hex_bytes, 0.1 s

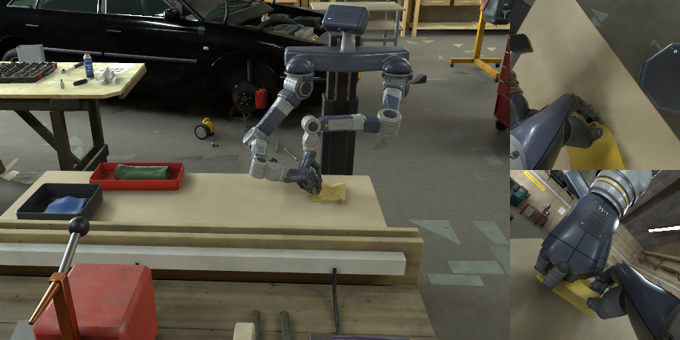R 225 893 1703, 61 79 -12, 78 -62 -8, 0, tips 17 39 124, 24 54 126, 6 53 125, -10 41 60, -21 40 55. L 245 896 1801, 61 79 -9, 79 -60 9, 1, tips 15 -40 124, 24 -55 126, 7 -56 125, -10 -41 60, -21 -40 55. Base. Camera 1744, 0 43 90, 100 1 0

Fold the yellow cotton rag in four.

802810805800800800CDA8008008007F47FC7F08038177FC8008008007FB80080C80380E7F8800800800CE27F780F8027EE7F08027FF7F0804800800800800800800800800800
